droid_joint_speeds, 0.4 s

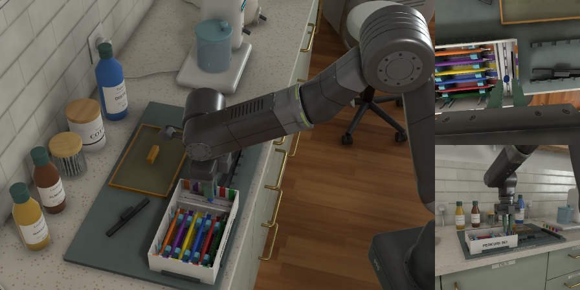R joints 17 37 81 -3 64 10, 522 -222 81, -5 -3 -100, -44 -90 5, 15. Torso joints 441. Base. Camera 664 570 1007, -14 -70 -70, -98 19 0

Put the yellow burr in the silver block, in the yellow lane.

[0.26, 0.01, -0.19, 0.02, 0.15, -0.28, 0.78, 0.000, 0.000, 0.000, 0.000]
